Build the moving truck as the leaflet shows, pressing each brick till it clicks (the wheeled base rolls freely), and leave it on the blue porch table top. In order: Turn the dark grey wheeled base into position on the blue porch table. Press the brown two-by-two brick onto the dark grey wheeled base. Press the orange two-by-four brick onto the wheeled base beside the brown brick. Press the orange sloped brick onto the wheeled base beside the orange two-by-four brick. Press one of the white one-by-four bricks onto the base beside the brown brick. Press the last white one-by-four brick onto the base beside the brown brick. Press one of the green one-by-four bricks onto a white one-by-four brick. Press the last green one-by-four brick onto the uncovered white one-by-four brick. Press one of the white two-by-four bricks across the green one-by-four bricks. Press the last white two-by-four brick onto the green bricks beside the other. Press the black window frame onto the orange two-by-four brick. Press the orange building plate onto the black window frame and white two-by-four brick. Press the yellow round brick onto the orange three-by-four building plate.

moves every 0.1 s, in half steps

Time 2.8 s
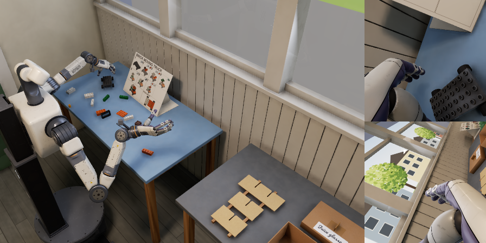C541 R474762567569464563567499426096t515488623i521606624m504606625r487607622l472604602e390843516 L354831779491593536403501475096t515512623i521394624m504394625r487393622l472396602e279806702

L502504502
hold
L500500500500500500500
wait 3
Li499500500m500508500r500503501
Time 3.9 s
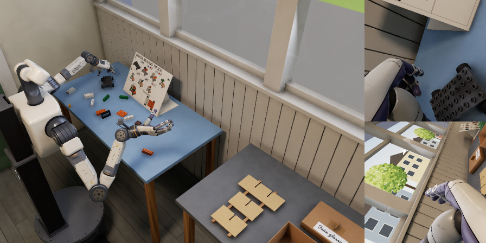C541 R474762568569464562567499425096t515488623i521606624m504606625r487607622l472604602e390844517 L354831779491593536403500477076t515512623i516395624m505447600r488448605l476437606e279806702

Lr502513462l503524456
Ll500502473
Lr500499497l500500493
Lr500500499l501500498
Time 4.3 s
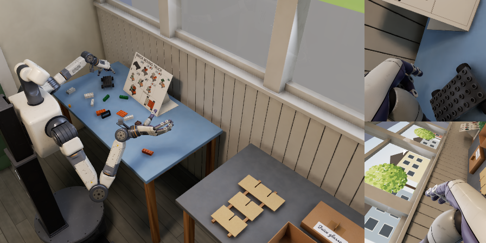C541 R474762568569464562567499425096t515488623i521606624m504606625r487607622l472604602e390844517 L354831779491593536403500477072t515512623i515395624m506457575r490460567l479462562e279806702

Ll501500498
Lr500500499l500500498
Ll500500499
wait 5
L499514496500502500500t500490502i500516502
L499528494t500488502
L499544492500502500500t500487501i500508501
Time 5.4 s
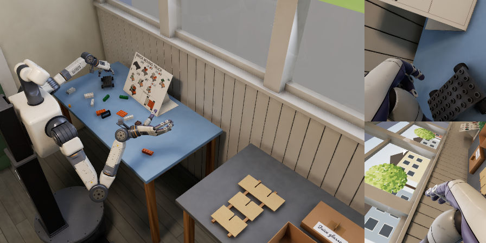C541 R474762568569464562567499425096t515488623i521606624m504606625r487607622l472604602e390844517 L354834779492593536402500478057t515504625i515407626m506457575r490460566l479461560e279807702

L499548492t500494500i500500499
L499548494t500498500i500504500m500500499r500500499l500499499
L499542496t500498500i500503500r500499500
L500532498t500496500i500504501r500500499
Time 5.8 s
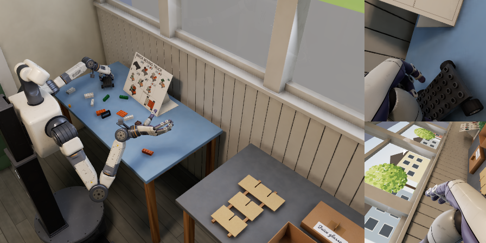C541 R474762568569464562567499425096t515488623i521606624m504606625r487607622l472604602e390844517 L354842778492593536402500479050t515498625i515411625m506456574r490460566l479461559e278811700

L500522500t500490500i500508500m500500497r500500498l500500498
L500510500t500501500i500501500m500500501r500501500l500501500
L500504500t500496500i500505500m500500499r500500499l501500500
Lt500504499i500494499m500500502r500500502l501500501
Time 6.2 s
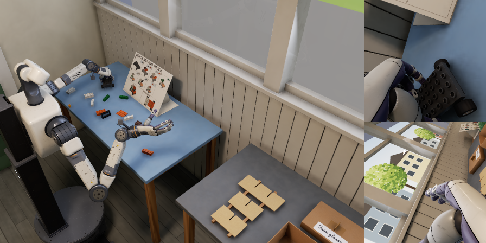C541 R474762568569464562567499425096t515488623i521606624m504606625r487607622l472604602e390844517 L354845777492593536402500478044t515494625i515415626m506457574r490460565l479461559e278812699

Lt500502499l500500501
Li500495500r500500501l500500501
Lt500495500i500506500
Lt500494500i500507500
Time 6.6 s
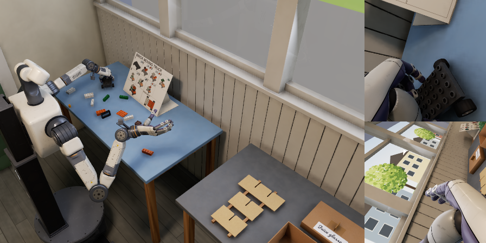C541 R474762568569464562567499425096t515488623i521606624m504606625r487607622l472604602e390844517 L354846777492593536402500479046t515495624i515412625m506457574r490460566l479461560e278812699

Lt500494500i500505500
Lt500500501
Lt500495500i500506500m500500499l500500499
Lt500489500i501512500m500500497r500500497l500500497
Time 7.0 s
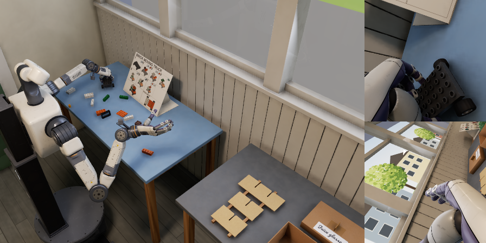C541 R474762568569464562567499425096t515488623i521606624m504606625r487607622l472604602e390844517 L354845777492593536402500479041t515492625i515416625m506456574r490460566l479461560e278812699

Lt500484499i501516499l501500497
Lm500500497r500500497
Lm500500497r500500497l501499498
Lt501485499m500500497r500500497l500500498
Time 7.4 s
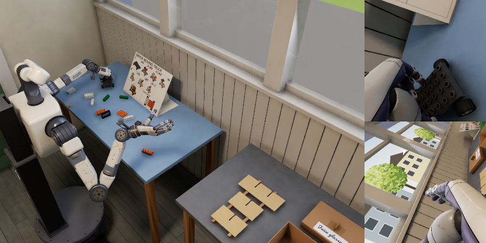C541 R474762568569464562567499425096t515488623i521606624m504606625r487607622l472604602e390844517 L354845777492593536402500479039t515491625i515418626m506456570r490460562l479461556e278812699

L500492500m500500497r500500497l500500498
L500482498500498500500m500500497r500500497l500500498
L499474494500484500500
L498478488500460500500m500500497r500499497l500499498
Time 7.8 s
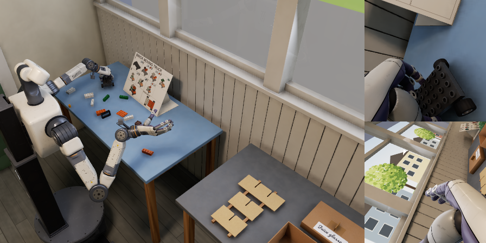C541 R474762568569464562567499425096t515488623i521606624m504606625r487607622l472604602e390844517 L353843777491593536403500475039t515491625i515418626m506456567r490460559l479460554e277811699

L497486484500440500500
L498494480500430500500
L496498480500426500500m500499498r499499499l500499499
L496502480500426500500
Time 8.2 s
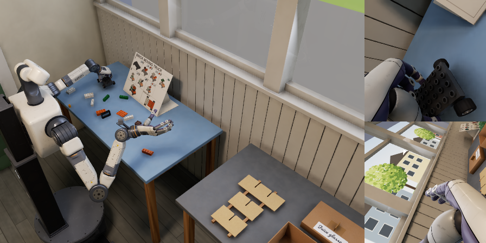C541 R474762568569464562567499425096t515488623i521606624m504606625r487607622l472604602e390844517 L352841773477593529422500437039t515491625i515418626m506456564r490459557l478459552e280814698

L494502481500426500500
L496504478500426502500r500498499l500499499
L494504479500430502500
L496506480500436502500
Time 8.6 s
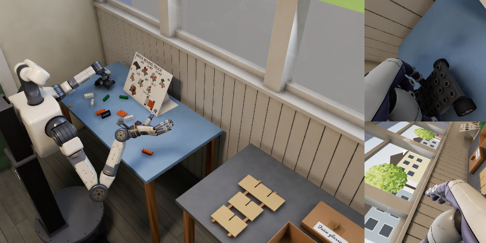C541 R474762568569464562567499425096t515488623i521606624m504606625r487607622l472604602e390844517 L351842769466593515461500408039t515491625i515418626m506455563r490457556l478458551e290817696

L495504485500450502500
L498504488500464502500
L497502492500480502500
hold
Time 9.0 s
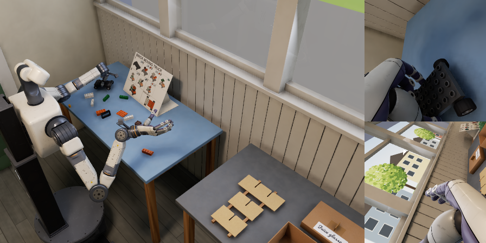C541 R474762568569464562567499425096t515488623i521606624m504606625r487607622l472604602e390844517 L350843766463593506487501401039t515491625i515418626m506455563r490457556l478458551e297817695

hold
L500500500498500500500
hold
hold
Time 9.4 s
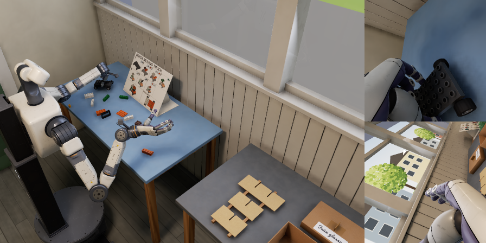C541 R474762568569464562567499425096t515488623i521606624m504606625r487607622l472604602e390844517 L349843766463593505488500401039t515491625i515418626m506455563r490457556l478458551e297816695

L500506500
L500512500
L500514500
L502510500
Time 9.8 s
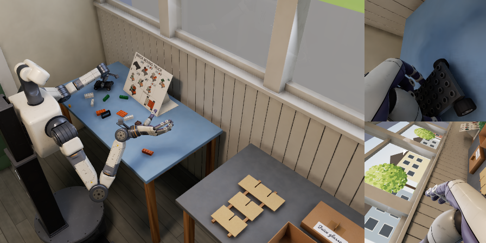C541 R474762568569464562567499425096t515488623i521606624m504606625r487607622l472604602e390844517 L349844766463593505488500401039t515491625i515418626m506455563r490457556l478458551e297817694

L502508500
hold
hold
L500500500
hold
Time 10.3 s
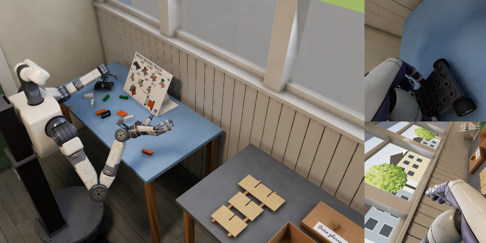C541 R474762568569464562567499425096t515488623i521606624m504606625r487607622l472604602e390844517 L350845766463593505488500401040t515491625i515418626m506455563r490457556l478458551e297817694

Lt500485499
hold
Lt500493500i501508500
Lt501500500i500501500
L500496500t500502500i500498500
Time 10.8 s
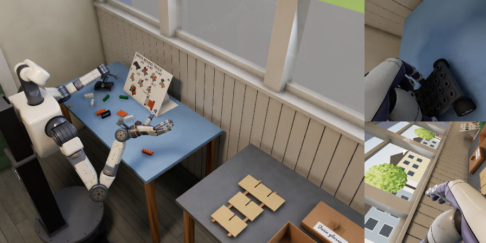C541 R474762568569464562567499425096t515488623i521606624m504606625r487607622l472604602e390844517 L350845766463593505488500401041t515492625i515417626m506455563r490457556l478458551e297817694

L500494500t500504500i500496500
L500484500t500506500i500493500m500501503r500501502l500501501
L500468500m500500506r500503503l501502505
L508454486499502496500t500502500m500500506r500502506l500501503
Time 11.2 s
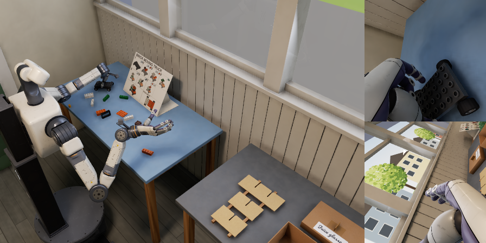C541 R474762568569464562567499425096t515488623i521606624m504606625r487607622l472604602e390844517 L350843766463593505488500401049t515497625i515410626m506456566r490458558l478459552e297816695

L523446461498504488500m500500506r500501504l501502505
L541452434498508480500m500501505l500500503
L553466415497508472500m500501504r500500502l500500503
L560480404495510470500r500500502l500500502
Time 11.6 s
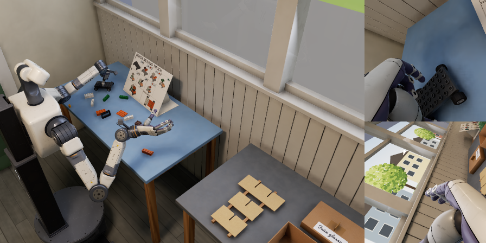C541 R474762568569464562567499425096t515488623i521606624m504606625r487607622l472604602e390844517 L357834755474597505483501401049t515497625i515409626m506457573r490459562l478460557e297819693

L560488404493510471500r500500502
L561492401493510471500r500500502
L561496403493510471500r500500502l501500501e512534465
L561500401493510471500r500500502e514534463
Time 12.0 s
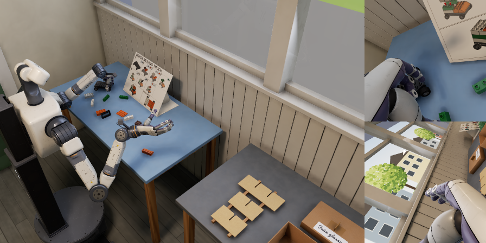C541 R474762568569464562567499425096t515488623i521606624m504606625r487607622l472604602e390844517 L369832736494600502477501403049t515497625i515409626m506457574r490460565l478460559e299826686

L561502403491510471500
R500500500 L560504404491510473500l500501501
L561504403491510473500
L561506403491510473500
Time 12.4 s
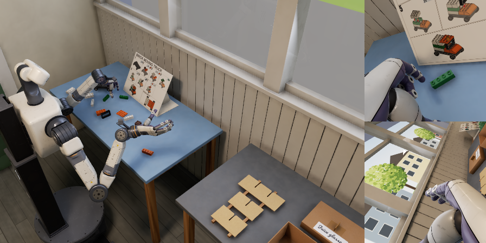C541 R474762568569464562567499425096t515488623i521606624m504606625r487607622l472604602e390844517 L381832717513599496470500404049t515497625i515409626m506457574r490460566l479461560e302833678

L561508403491510473500
L561510403491510473500e507526462
L561512403491510473500e498516478
L561512403489510474500e492508491
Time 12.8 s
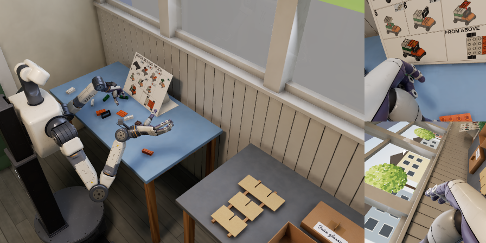C541 R474762568569464562567499425096t515488623i521606624m504606625r487607622l472604602e390844517 L394834698530595489464501407049t515497625i515409626m506457574r490460566l479461560e304838670

L562514405489510474500e497510484
L563516403487510474500e497508486
L561518403487508474500e501506492
L558518408489508476500e501502496
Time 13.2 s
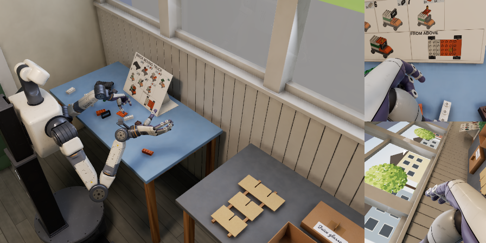C541 R474762568569464562567499425096t515488623i521606624m504606625r487607622l472604602e390844517 L407836678544587480459500409049t515497625i515409626m506457574r490460566l479461560e304840668

L552518417490508479500e504502497
L544516431493508483500e505494505
L534514451494504489500e507488515
L521512470497502494500e505488515
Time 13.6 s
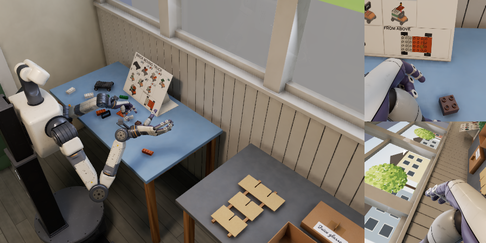C541 R474762568569464562567499425096t515488623i521606624m504606625r487607622l472604602e390844517 L416839664553581473455500411049t515497625i515409626m506457574r490460566l479461560e305839668

hold
hold
hold
L513512495500504500500t500496500i500505500
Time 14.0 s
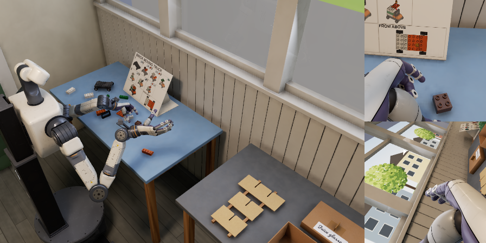C541 R474762568569464562567499425096t515488623i521606624m504606625r487607622l472604602e390844517 L417840662554580473454500411049t515497625i515409626m506457574r490460566l479461560e305838669

L527524491500508500500t500490500i500511500
L536536485500510500500t499490500i500511500
L536536485500510500500t499490500i500511500
L524532489t500491500i500505500
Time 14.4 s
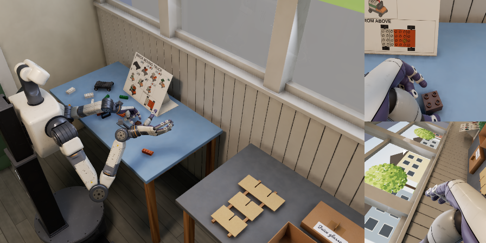C541 R474762568569464562567499425096t515488623i521606624m504606625r487607622l472604602e390844517 L423847659552580469449500414031t514486625i515423626m506457574r490460566l479461560e308838668

L511524496t500498500i500502500
L502514500t501494499i501510499r500500499l500500499
Lt500498500i500503500r500500501
L500500500t501489498i501512498m500500499r500500499
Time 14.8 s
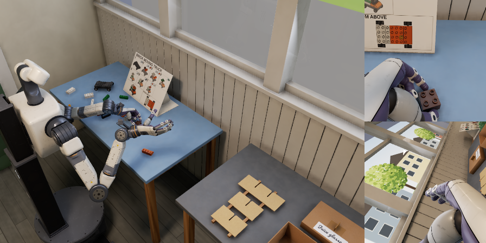C541 R474762568569464562567499425096t515488623i521606624m504606625r487607622l472604602e390844517 L424849659552580469448500414023t515480624i515429625m506457574r490460566l478461559e308839667

Lt500499500i500497500m500500501r500500501
Lt500501500l501500500
Lt500497500i500504500m500500501
Lt501482496i502520495m500500498r500500498l500499498
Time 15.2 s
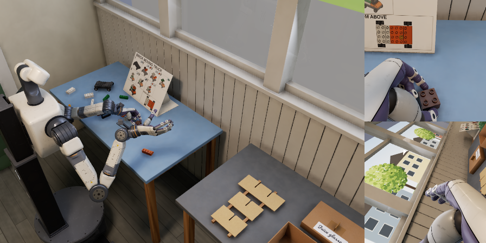C541 R474762568569464562567499425096t515488623i521606624m504606625r487607622l472604602e390844517 L424849659552580469449500414018t515477624i516431625m506457574r490460566l479461559e308839666

Lt503469490i504532489m500500497r500500497l500500497
Lt500495499i500504499m500499500r499500500l500500501
Lt501483496i503515496m500500499r500500499l501500500
Lt503470489i505527489m500500497r500500497l500499498
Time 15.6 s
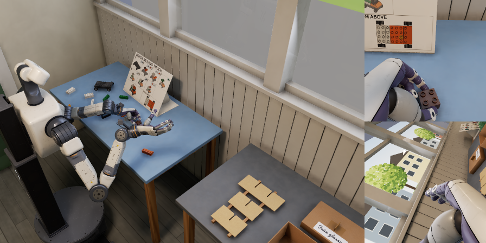C541 R474762568569464562567499425096t515488623i521606624m504606625r487607622l472604602e390844517 L424849659552580469449500414015t515475624i515433625m507457572r490460564l479461558e308839666

Lt503467487i505531487r500500497l501500497
Lt503466487i505532486m500500497r500500497l501500498
L498492502m500500497r500500497l501499498
L497478505t505468488m500500497l500500498
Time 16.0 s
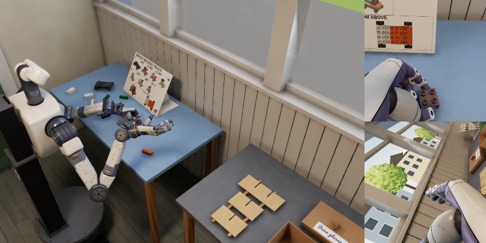C541 R474762568569464562567499425096t515488623i521606624m504606625r487607622l472604602e390844517 L424848659552580469449500414013t513473624i517433625m507457568r490460560l479460554e308839667

L485460519500498500500m500500497r500499497l500500498
L469448540500496500500m500500497r500499497l500500498e484486533
L448448562500492500500e466484545
L437456579500490500500e450484548
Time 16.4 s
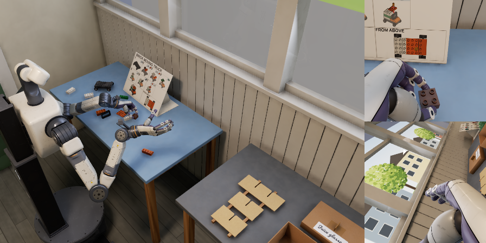C541 R474762568569464562567499425096t515488623i521606624m504606625r487607622l472604602e390844517 L417839668553580471452500412013t514473624i517434625m507457564r490459557l479460552e306836672

L431468588498490500500t506467487m500499498r500499499l500499499
L427476591498490500500
L426480593500488500500
L427486591500488500500t506467487m500499500r499499499l500499499
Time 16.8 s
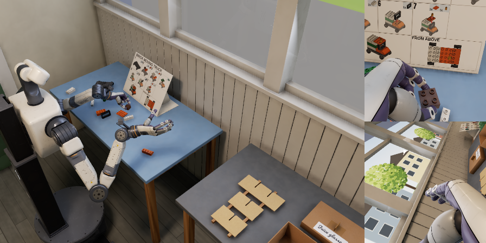C541 R474762568569464562567499426096t515488623i521606624m504606625r487607622l472604602e390844517 L403834686555580475459500409014t515473624i517434625m507456563r490458557l478459551e293834680

L428490593500490500500e425478534
L426490593500490500500e423474533
L426492593500490500500e424474528
L425496591500488500500e426474520
